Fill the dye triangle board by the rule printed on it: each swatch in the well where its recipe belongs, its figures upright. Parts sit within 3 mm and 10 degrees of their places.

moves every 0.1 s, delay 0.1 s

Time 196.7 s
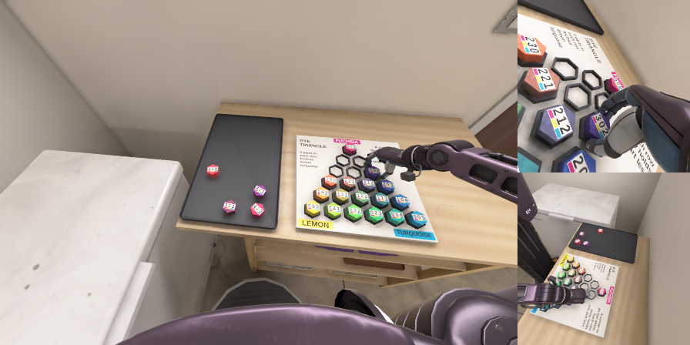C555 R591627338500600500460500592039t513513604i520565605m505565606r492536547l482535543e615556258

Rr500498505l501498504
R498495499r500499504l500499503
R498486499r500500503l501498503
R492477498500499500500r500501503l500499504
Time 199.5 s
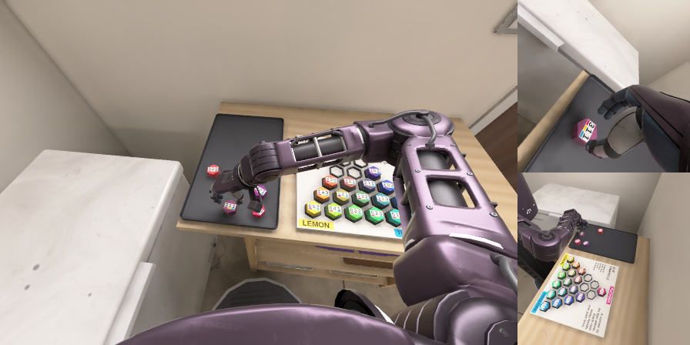C555 R480621310500600500402500520040t513513604i520565605m505566606r492534555l482532550e568564310

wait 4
R500500499
hold
hold
hold
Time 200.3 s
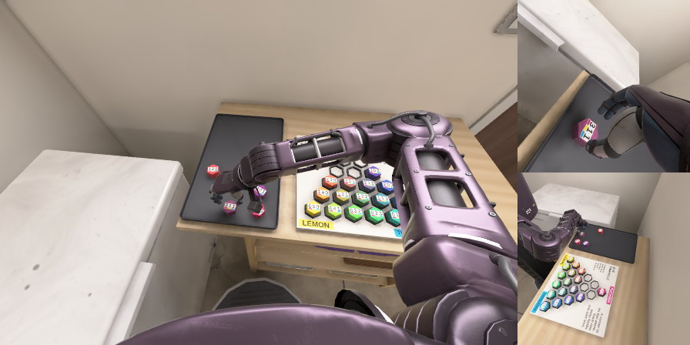C555 R480621310500600500402500520040t513513604i520565605m505566606r492534555l482532550e568564310

R499506499
R499512498
R499515499500499500500
R499515499
R499513499
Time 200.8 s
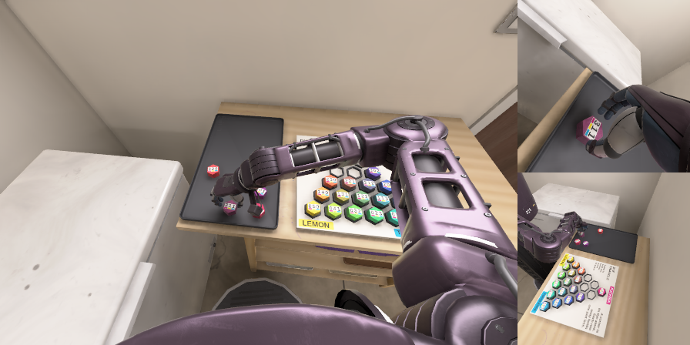C555 R480625309500600500402500520040t513513604i520565605m505566606r492534555l482532550e568567309

R499509499
R499505500
hold
hold
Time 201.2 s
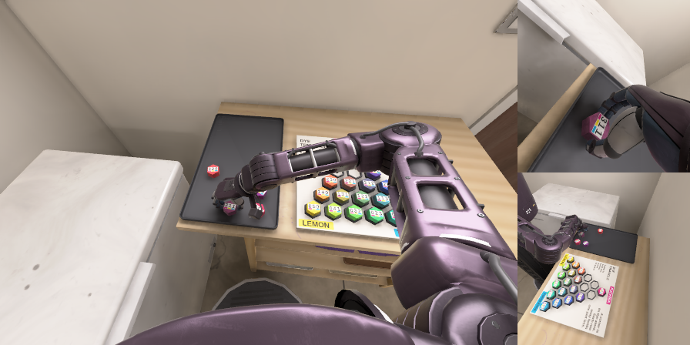C555 R480629309500600500402500519040t513513604i520565605m505566606r492534555l482532550e568569309

hold
Rt500511500i500489500m500489500
Rt500504500i500498500m500497500
Rt500504500i500496500m500496500
Rt500505499m500498499
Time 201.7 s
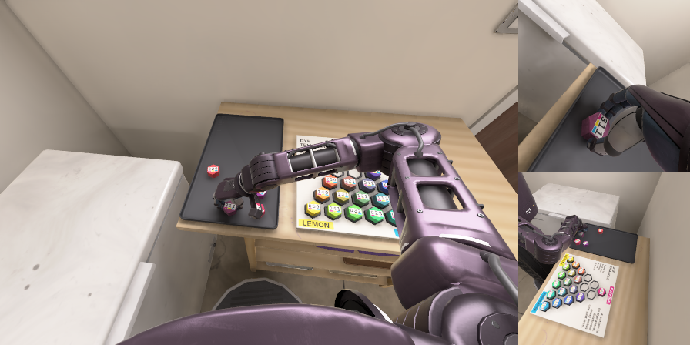C555 R480629309500600500402500519034t512516605i520562606m505562606r492534555l482532550e568569309

Rt501510498i499494499m500495498r500500499l501501499
Rt501515497i499492498m500492497r500500498l501500498
R499495499
R499486499i499492498r500500498l501500498
